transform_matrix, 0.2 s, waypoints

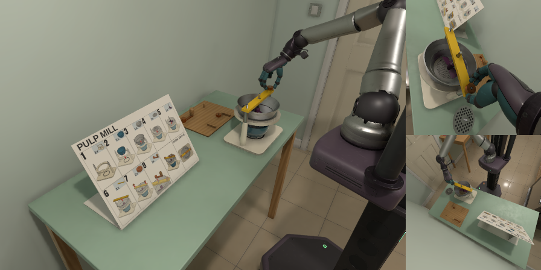R 537 -127 215, 0 0 -100, 50 87 0, 30, tips 15 24 124, 23 70 125, 6 69 125, -10 40 66, -21 39 59. Base. Camera -158 860 719, 64 -53 -56, -64 -77 1
matrix: -0.866 0.500 0.002 0.537 0.500 0.866 -0.001 -0.127 -0.002 0.001 -1.000 0.215; gripper: 0.030; thumb: 0.015 0.024 0.124; index: 0.023 0.070 0.125; middle: 0.006 0.069 0.125; ring: -0.010 0.040 0.066; little: -0.021 0.039 0.059
base: 0.000 0.000 0.000

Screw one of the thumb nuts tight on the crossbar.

matrix: -0.866 0.500 0.002 0.537 0.500 0.866 -0.001 -0.127 -0.002 0.000 -1.000 0.215; gripper: 0.028; thumb: 0.015 0.026 0.124; index: 0.023 0.067 0.125; middle: 0.006 0.067 0.125; ring: -0.010 0.040 0.065
